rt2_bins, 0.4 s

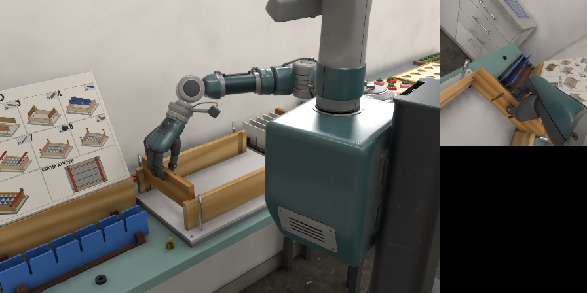R 527 -36 104, 6 1 -100, 0 100 1, 11, tips 16 35 125, 20 62 126, 4 59 126, -10 40 66, -22 39 60. Base. Camera -253 630 660, 60 -67 -43, -76 -65 -3

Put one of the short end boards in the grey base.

0 128 128 104 128 128 126 255 128 128 128 128 128 128 128 128 128 128 128 128 128 128 128 128 128 128
